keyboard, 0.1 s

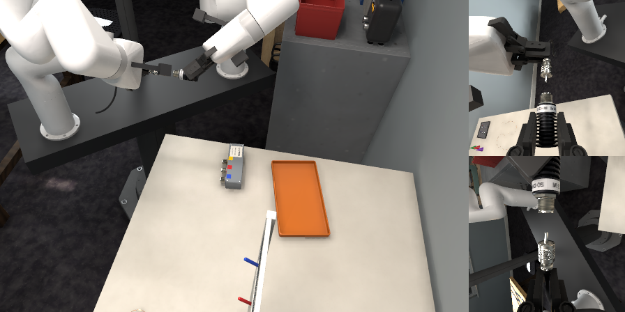R -207 565 734, 17 67 72, -11 74 -66, 8. L -72 565 738, -78 53 -32, 13 65 75, 24. Camera 856, 3 77 64, 100 -4 0

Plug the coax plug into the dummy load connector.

R> d1 x8 L> x24
